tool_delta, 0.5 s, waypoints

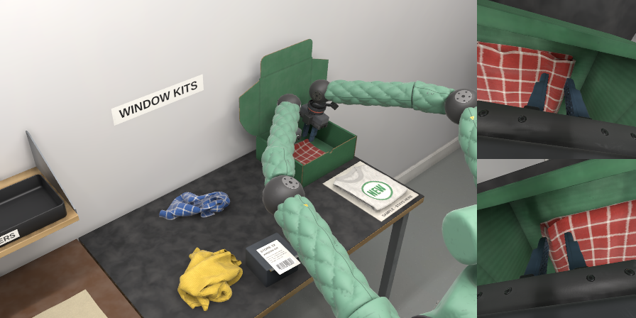R 257 1168 1733, -16 99 5, 62 14 -77, 26. L 158 1167 1652, -2 99 16, -64 -14 76, 26. Base. Camera 1223, -1 59 81, 100 2 0

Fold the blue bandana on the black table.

R480495390500500500500 L500506389500500500503
